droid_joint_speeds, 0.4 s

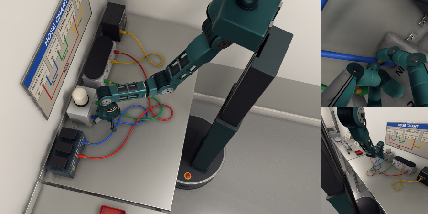R joints -44 26 72 9 -107 29, 435 339 51, 44 19 -88, 85 22 47, 19, tips 0 29 105, 11 6 149, -10 6 150. Torso joints 837. Base. Camera -39 755 1440, 16 -40 -90, -88 -47 5

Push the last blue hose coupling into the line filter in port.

[-0.04, -0.13, 0.23, 0.01, -0.09, 0.06, 0.97, 0.000, 0.000, 0.000, 0.000, 0.000, 0.000, 0.000, 0.000, 0.000, 0.000, 0.000, 0.000, 0.000]
